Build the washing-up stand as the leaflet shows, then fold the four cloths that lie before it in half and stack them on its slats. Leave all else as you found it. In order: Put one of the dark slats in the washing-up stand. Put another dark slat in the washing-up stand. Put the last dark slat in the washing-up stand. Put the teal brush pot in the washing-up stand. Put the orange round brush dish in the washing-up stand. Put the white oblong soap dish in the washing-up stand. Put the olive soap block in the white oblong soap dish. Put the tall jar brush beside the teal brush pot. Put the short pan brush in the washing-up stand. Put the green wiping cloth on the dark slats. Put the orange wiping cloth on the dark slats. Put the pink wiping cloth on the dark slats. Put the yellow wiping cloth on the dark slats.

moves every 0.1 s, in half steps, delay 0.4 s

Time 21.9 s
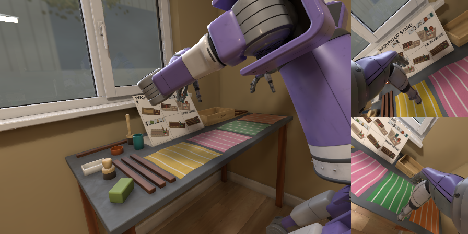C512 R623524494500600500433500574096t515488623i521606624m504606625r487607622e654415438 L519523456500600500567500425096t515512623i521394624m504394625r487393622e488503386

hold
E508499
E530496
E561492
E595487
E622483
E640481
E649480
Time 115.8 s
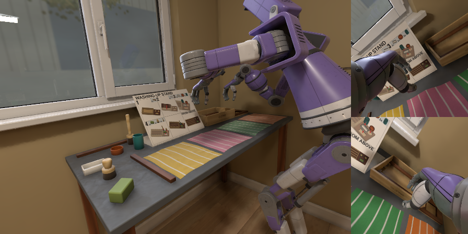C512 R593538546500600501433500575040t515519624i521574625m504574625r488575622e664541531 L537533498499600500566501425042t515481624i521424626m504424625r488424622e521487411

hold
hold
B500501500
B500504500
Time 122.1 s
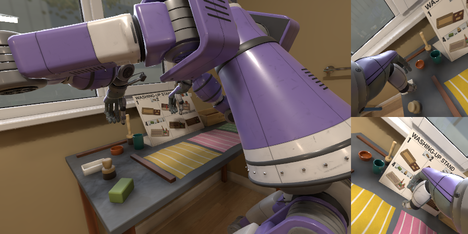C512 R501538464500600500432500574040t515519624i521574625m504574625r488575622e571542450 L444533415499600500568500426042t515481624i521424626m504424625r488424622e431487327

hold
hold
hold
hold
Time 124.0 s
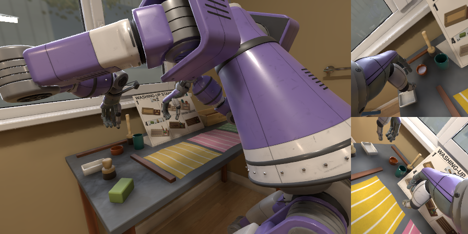C512 R494543450500600500409500541035t515522624i521572625m504572626r488573622e572543449 L434541427500600500568500426034t515477624i521429625m504429625r488428622e431491335

R485510467500472500500 L475516529
R485508467500472500500 L477516529
R486508469498474501500 L477516529
R486510469498474501500 L474516527
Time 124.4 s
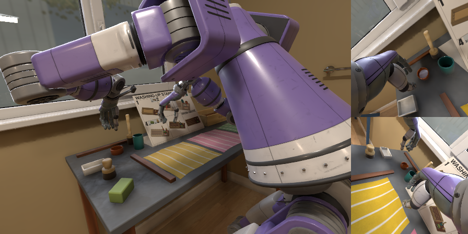C512 R491545443500600500402500521035t515522624i521572625m504572626r488573622e572543449 L429544434500600500568500426034t515477624i521429625m504429625r488428622e431492340

R485510467500472500500 L475518529
R487510467500472500500 L477516529
R486510469498472501500 L477516529
R486508469498472501500 L477516529
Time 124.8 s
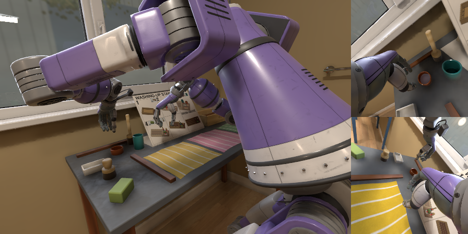C512 R488547436500600500400500501035t515522624i521572625m504572626r488573622e570543449 L423548440500600499567500426034t515477624i521429625m504429625r488428622e431494346

R485508467500474500500 L475518529
R485510467500474500500 L475518529e507504527
R485510467500472500500 L476518527e506500530
R485510467498472501500 L476518527
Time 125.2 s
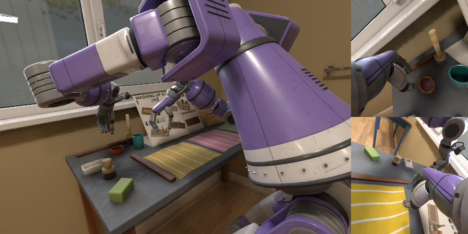C512 R485549429501600500402500479035t515522624i521572625m504572626r488573622e567542449 L418552446500600499567500426034t515477624i521429625m504429625r488428622e432496352

R487510468498474501500 L478520526
R487510467500472500500 L479522528
R482512466501474502500 L478522526
R480520465500478500500e479492502 L477524524
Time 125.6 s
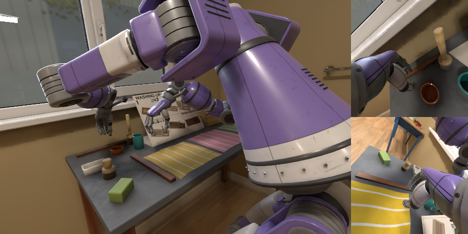C512 R481551422501600500408501460035t515522624i521572625m504572626r488573622e563541448 L413556452500600499567500426034t515477624i521429625m504429625r488428622e433497359

R478526461500484500500e480488508 L477524524
R474532461498488501500e480494497 L478524526
R474538461498490501500 L480524525
R477544464500492500500 L480526521
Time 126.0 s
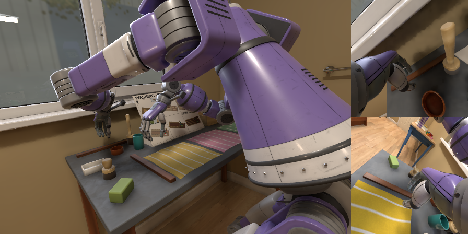C512 R478554415500600500418500443036t515522624i521572625m504572626r488573622e558541448 L408560458500600499567500426034t515477624i521428625m504429625r488428622e435499366

R483548472 L483528517
R490546485501498502500 L488526513
R496538495 L493520509
R500526500 L497514503
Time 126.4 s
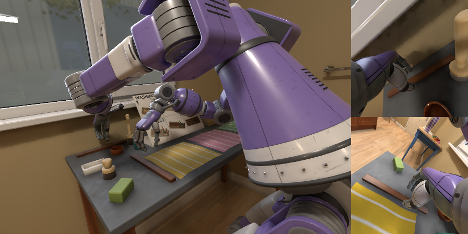C512 R472561406501600500424500435036t515522624i521572625m504572626r488573622e554540447 L404566464500600499567500426034t515477624i521428625m504429625r488428622e439501374

R500518500498500501500 L498510501
L500506500
hold
hold
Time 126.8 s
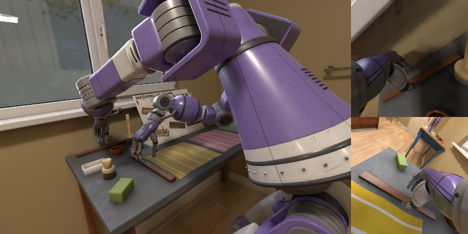C512 R470570404500600501425501434036t515522624i521572625m504572626r488573622e553542443 L401571466500600499567500426034t515477624i521428625m504429625r488428622e443503380

hold
R500502500 L500502500
R500506500 L500506500
R500514500 L500512500
R502518499 L500518500502500499500
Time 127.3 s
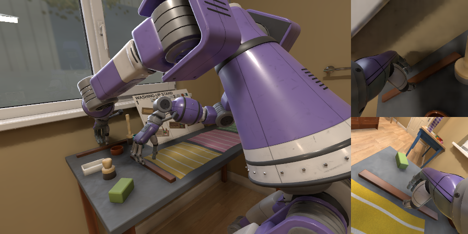C512 R470572404500600500425500434036t515522624i521572625m504572626r488573622e554542443 L401572466500600500567500426034t515477624i521428625m504429625r488428622e444504380

R502520499 L502520499
R500518500 L500518500
R500514500 L500514500500502500500
R501510502 L500510500
